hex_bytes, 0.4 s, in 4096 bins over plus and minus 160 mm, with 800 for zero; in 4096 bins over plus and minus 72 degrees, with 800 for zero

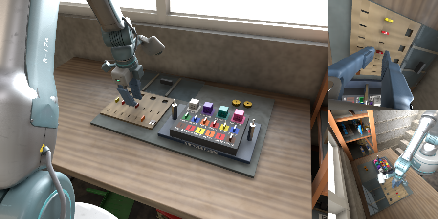R -115 501 744, 9 98 17, 44 -19 88, 23. Base. Camera 559, -2 60 80, 100 4 0

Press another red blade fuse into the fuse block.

80A80181F800800800BD7800800800
